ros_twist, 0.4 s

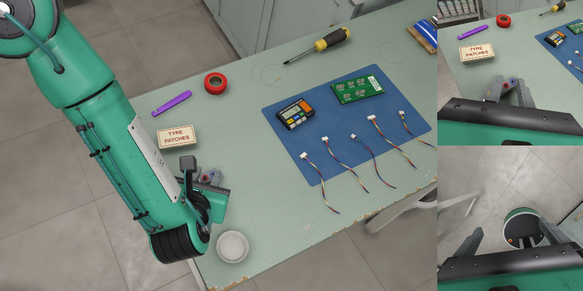R 563 95 207, 0 0 -100, 0 -100 0, 110. L 497 617 50, -5 79 -61, 100 7 1, 28. Camera 592 299 770, -12 47 -87, 95 32 5

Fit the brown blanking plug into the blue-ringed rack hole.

right_twist: {linear: {x: -0.001, y: 0.000, z: 0.000}, angular: {x: 0.00, y: 0.00, z: 0.00}}
right_gripper: {position: 0.110}
left_twist: {linear: {x: 0.054, y: -0.029, z: 0.008}, angular: {x: -1.00, y: 0.18, z: -1.03}}
left_gripper: {position: 0.028}
